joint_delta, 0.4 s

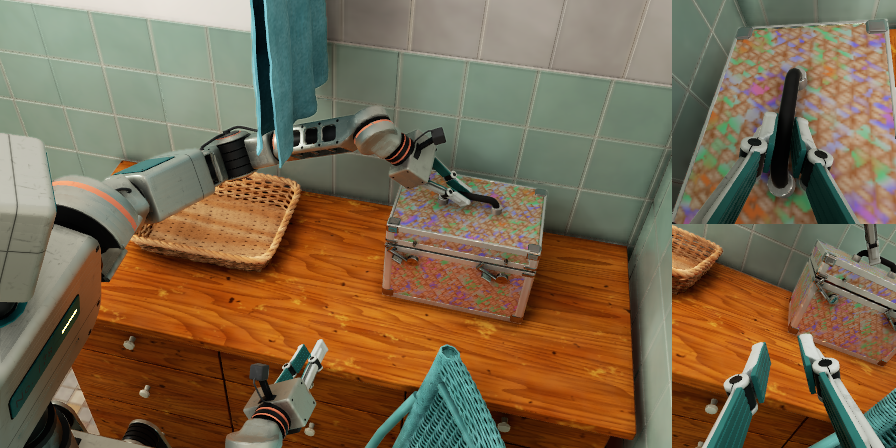R joints 101 16 -104 101 -17 -2 -111, 536 215 176, 10 97 -24, 83 5 56, 30. L joints 76 64 -37 84 -150 84 -26, 763 631 253, 73 19 -66, -4 -94 -33, 14. Torso joints 183. Camera 762 -562 1275, -16 71 -69, 97 23 0

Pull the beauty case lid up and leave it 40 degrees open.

R499500500499500501500500 L497499499499493495505486
